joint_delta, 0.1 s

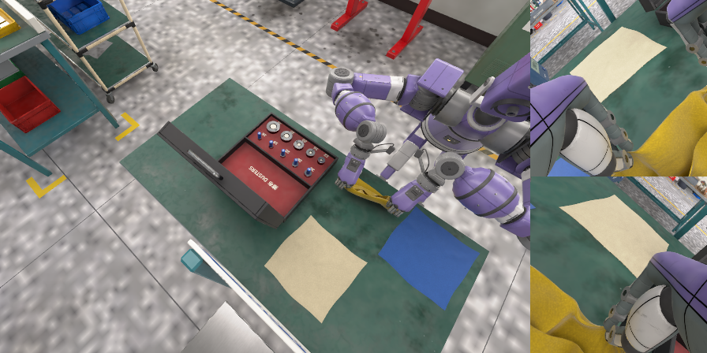R joints 116 67 -69 125 66 -76 48, 516 -218 63, 0 0 -100, 99 17 0, 0, tips 15 36 123, 22 44 123, 4 46 124, -12 47 122. L joints 132 19 -83 113 63 -91 80, 498 -57 91, 0 0 -100, -98 22 0, 0, tips 15 -34 124, 21 -47 125, 4 -46 125, -13 -47 122. Torso joints 266. Base. Camera 1004 -182 919, -33 -30 -89, -66 76 -1

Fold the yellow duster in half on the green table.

R523491517490528472490500t501513496i498493497m501496498r500500500 L512496513481515492488500t502482494i498510496m501504498r500499500 B500500500
